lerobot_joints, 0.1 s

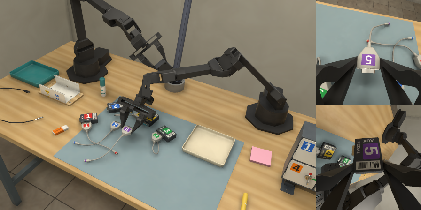R joints 68 -5 106 -159 -34 -150, 202 -15 239, 9 74 -66, -45 62 64, 49. L joints 61 48 50 154 -59 65, 440 -51 73, 53 -16 -84, -12 -99 11, 39. Camera 1156 304 828, -74 -25 -62, -35 94 4
{"right_j1.pos": 67.8, "right_j2.pos": -5.1, "right_j3.pos": 105.9, "right_j4.pos": -158.8, "right_j5.pos": -33.7, "right_j6.pos": -149.8, "right_grip.pos": 74, "left_j1.pos": 60.8, "left_j2.pos": 47.7, "left_j3.pos": 50.1, "left_j4.pos": 153.8, "left_j5.pos": -59.5, "left_j6.pos": 64.6, "left_grip.pos": 59}

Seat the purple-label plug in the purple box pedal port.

{"right_j1.pos": 68.1, "right_j2.pos": -4.0, "right_j3.pos": 107.0, "right_j4.pos": -158.8, "right_j5.pos": -33.1, "right_j6.pos": -157.2, "right_grip.pos": 59, "left_j1.pos": 61.1, "left_j2.pos": 43.4, "left_j3.pos": 58.5, "left_j4.pos": 154.0, "left_j5.pos": -51.0, "left_j6.pos": 71.3, "left_grip.pos": 44}
